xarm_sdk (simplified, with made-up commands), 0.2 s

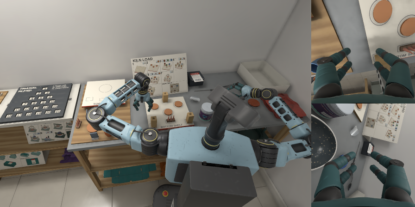R 563 -230 185, 57 65 -50, 33 37 87, 32, tips 18 -24 131, 19 24 131, -19 25 131, -19 -24 131. L 410 323 121, 1 0 -100, 1 -100 0, 56, tips 19 36 131, 19 -36 131, -19 -36 131, -19 36 131. Base. Camera -321 182 918, 70 6 -72, 11 -99 2
right.set_servo_cartesian([562.8, -230.4, 185.0, 119.9, -0.2, 138.5])
right.set_gripper_position(247)
right.move_thumb(18.2, -24.2, 131.3)
right.move_index(18.6, 24.4, 131.1)
right.move_middle(-18.6, 24.5, 130.7)
right.move_ring(-18.6, -24.3, 131.2)
left.set_servo_cartesian([410.0, 323.1, 120.9, 179.8, -0.5, 0.4])
left.set_gripper_position(424)
left.move_thumb(18.5, 36.0, 130.7)
left.move_index(18.6, -35.9, 131.1)
left.move_middle(-18.6, -35.8, 131.1)
left.move_ring(-18.6, 35.9, 130.8)
base.move(0.0, 0.0, 0.0)

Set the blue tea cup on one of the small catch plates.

right.set_servo_cartesian([562.8, -230.5, 185.0, 120.0, -0.1, 138.5])
right.set_gripper_position(244)
right.move_index(18.6, 24.4, 131.2)
right.move_middle(-18.6, 25.3, 130.9)
right.move_ring(-18.6, -24.4, 131.2)
left.set_servo_cartesian([381.8, 387.2, 125.8, 180.3, 0.1, 0.4])
left.set_gripper_position(428)
left.move_thumb(18.5, 36.2, 130.7)
left.move_index(18.6, -36.4, 131.1)
left.move_middle(-18.6, -36.1, 131.1)
left.move_ring(-18.6, 36.3, 130.8)
base.move(-0.1, 0.1, 0.0)
